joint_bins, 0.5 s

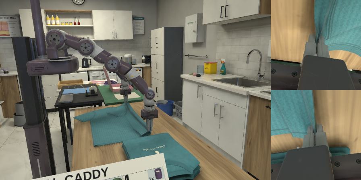R joints 13 107 6 27 0 41 -104, 535 -299 851, -1 0 -100, 100 2 -1, 6. L joints 15 106 6 29 0 39 -105, 533 318 853, 0 0 -100, -100 -1 0, 6. Torso joints 975. Base. Camera 169 -1315 1346, 26 94 -22, 96 -28 -4

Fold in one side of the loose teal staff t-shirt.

127 160 99 106 128 148 129 20 127 153 107 108 128 144 129 17 128 128 128 128
